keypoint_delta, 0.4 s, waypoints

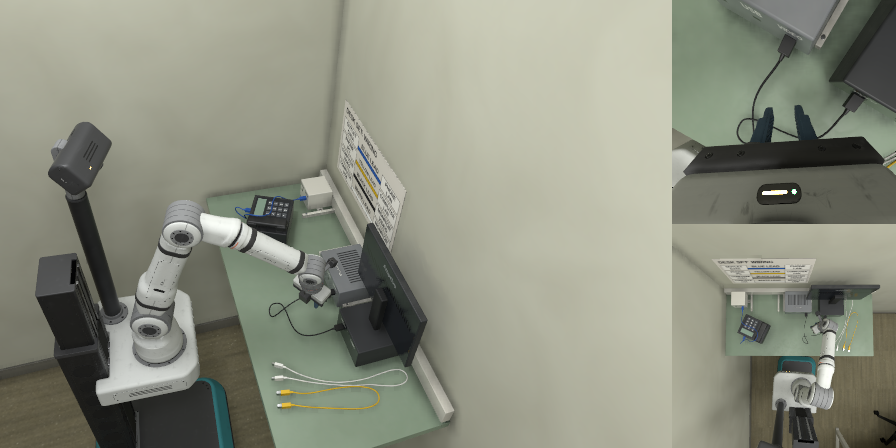R 59 1365 1042, 6 97 25, 80 11 -58, 30. Base. Camera 1458, 7 70 71, 100 -10 0

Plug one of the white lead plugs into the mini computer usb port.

R503504460445491485461500525 B500500500
